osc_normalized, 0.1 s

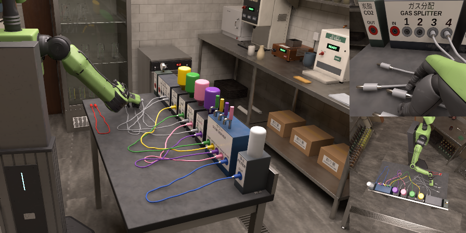R 473 -500 15, 55 6 -83, 9 -100 -1, 16, tips 15 25 125, 15 68 125, 6 44 74, -10 40 66. Base. Camera -1445 -398 845, 89 -17 -42, -17 -98 4

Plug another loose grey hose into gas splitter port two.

[0.022, 0.000, 0.000, 0.000, 0.000, 0.000, 0.66, 0.000, 0.000, 0.000, 0.000, 0.000, 0.000, 0.000, 0.000, 0.000, 0.000, 0.000, 0.000, 0.000, 0.000, 0.000]
